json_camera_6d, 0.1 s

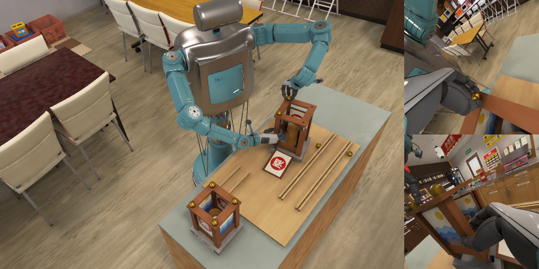R 376 -19 1540, 53 -37 76, 84 34 -42, 18, tips 16 29 124, 21 62 125, 4 63 125. L 430 -182 1517, 8 70 71, 38 63 -67, 14, tips 19 -34 124, 29 -63 126, 6 -62 125. Base. Camera 2101, -10 -68 -73
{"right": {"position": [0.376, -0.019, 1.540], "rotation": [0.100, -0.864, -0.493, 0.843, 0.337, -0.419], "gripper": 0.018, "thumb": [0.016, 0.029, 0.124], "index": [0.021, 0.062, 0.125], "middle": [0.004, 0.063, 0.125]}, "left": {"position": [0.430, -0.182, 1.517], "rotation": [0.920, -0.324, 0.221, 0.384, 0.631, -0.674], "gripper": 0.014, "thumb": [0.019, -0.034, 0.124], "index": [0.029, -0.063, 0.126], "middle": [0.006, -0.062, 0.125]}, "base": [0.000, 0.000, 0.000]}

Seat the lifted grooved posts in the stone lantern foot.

{"right": {"position": [0.377, -0.019, 1.540], "rotation": [0.095, -0.866, -0.491, 0.853, 0.325, -0.409], "gripper": 0.003, "thumb": [0.017, 0.050, 0.117], "index": [0.020, 0.048, 0.120], "middle": [0.004, 0.056, 0.122]}, "left": {"position": [0.430, -0.183, 1.516], "rotation": [0.917, -0.328, 0.225, 0.389, 0.623, -0.678], "gripper": 0.000, "thumb": [0.022, -0.068, 0.107], "index": [0.023, -0.047, 0.120], "middle": [0.005, -0.045, 0.116]}, "base": [0.000, 0.000, 0.000]}
